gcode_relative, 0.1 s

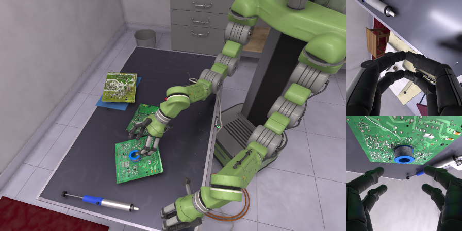R 758 20 114, 70 -6 -71, 10 99 2, 66, tips 19 -41 147, 18 41 146, -18 41 146, -18 -41 146. L 796 318 90, 62 -19 -76, -71 28 -64, 0, tips 18 7 143, 18 -4 143, -18 -5 142, -18 6 142. Camera 856 473 818, -32 -56 -77, -86 52 -2

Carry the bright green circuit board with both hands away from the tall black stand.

T1 G91 G1 X0.0 Y0.0 Z0.0 A0.0 B0.0 C0.0 S65.7
T2 M100 (thumb) 0.0 7.8 6.0
T2 M100 (index) 0.0 -8.9 8.8
T2 M100 (middle) 0.0 -9.6 8.6
T2 M100 (ring) 0.0 10.0 8.6
